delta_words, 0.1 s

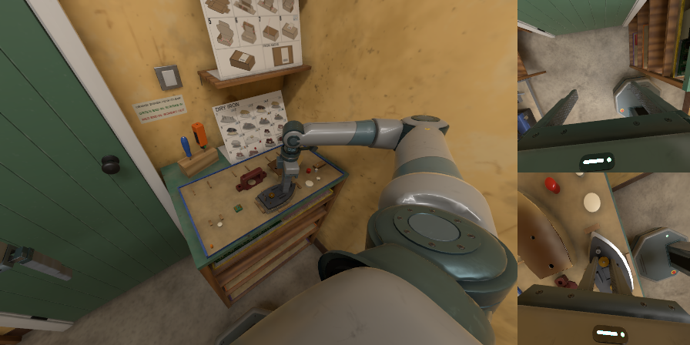R 113 562 485, 0 100 0, 5 0 -100, 28. L -533 479 90, 0 100 0, 83 0 56, 128. Base. Head -34 44. Camera 622, 0 70 71, 100 0 0

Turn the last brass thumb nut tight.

R right 1 near 2 ccw 38 L right 0
